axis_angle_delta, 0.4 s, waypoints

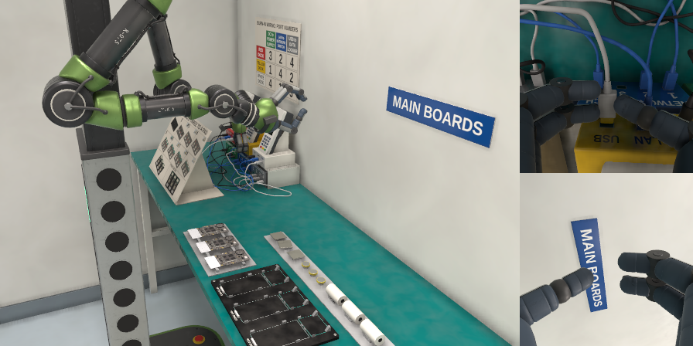R 388 -231 1263, 98 -4 20, -20 1 98, 21, tips 0 -20 129, 12 18 131, -12 19 131. L 452 453 896, 2 -4 -100, 7 100 -4, 10, tips 0 15 129, 12 -13 130, -12 -12 130. Base. Camera -187 -1300 1557, 36 85 -38, 92 -38 0

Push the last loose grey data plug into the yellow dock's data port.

right position: 0.0 0.0 0.0; rotation: 0.00 0.89 0.46 0.5; gripper: 2.2; thumb: 0.0 -0.1 0.0; index: 0.0 0.0 0.0; middle: 0.0 0.0 0.0
left position: 0.8 0.0 0.1; gripper: 0.0; thumb: 0.0 -0.4 -0.2; index: 0.0 0.7 -0.4; middle: 0.0 0.6 -0.3
base: 0.0 0.0 0.0
